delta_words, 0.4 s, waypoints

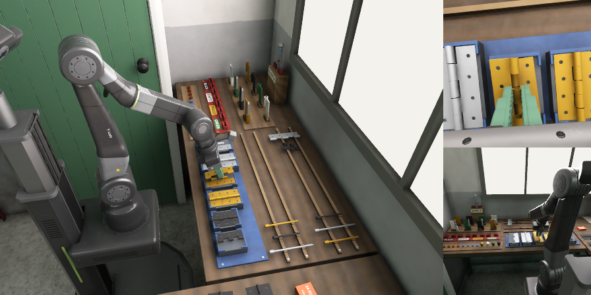R -20 820 842, 28 96 4, 17 -1 -98, 11. Base. Camera 881, -1 64 77, 100 2 0

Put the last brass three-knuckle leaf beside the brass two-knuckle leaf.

R down 2 away 2 ccw 3 tipleft 8 close 11 B500500500
